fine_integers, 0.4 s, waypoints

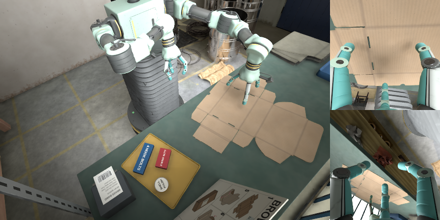R 377 -15 904, 29 -3 -96, -28 95 -11, 71, tips 0 -46 147, 36 21 146, -36 21 146. L 649 208 835, -1 0 -100, 68 -73 0, 142, tips 0 82 147, 71 -41 147, -71 -41 147. Base. Camera 954 -430 1503, -54 30 -78, 59 80 -10
37705,-1533,90356,-4233,28217,-1058,7084,0,-4616,14679,3647,2093,14630,-3647,2093,14629,64929,20750,83460,-29221,-11517,136,14210,0,8202,14657,7109,-4104,14653,-7107,-4103,14654,0,0,0

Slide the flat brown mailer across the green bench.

37412,-1459,90090,-4368,28073,-1092,7922,0,-4762,14673,4117,2431,14648,-4118,2432,14648,66028,20395,82909,-29115,-11903,-10,14210,0,8202,14656,7110,-4105,14652,-7109,-4104,14653,9,-1,1
